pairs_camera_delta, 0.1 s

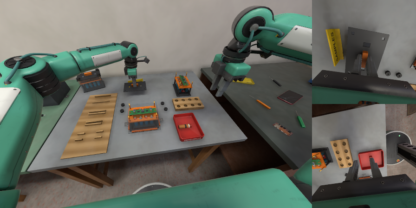R 240 -55 412, 0 71 70, 15 69 -70, 31. L -137 -128 676, 0 71 71, 15 70 -70, 13. Base. Head -8 45. Camera 457, 0 -71 -71

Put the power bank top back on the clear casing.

R: position x=+0 y=+0 z=+0 rotation rx=+0.0 ry=+0.1 rz=-0.1 | L: position x=+12 y=-3 z=-47 rotation rx=-0.1 ry=+0.0 rz=+0.0 grip=-13 | base forward=+0 left=+0 turn_left=+0.0 | head pan=+0.2 tilt=+0.0
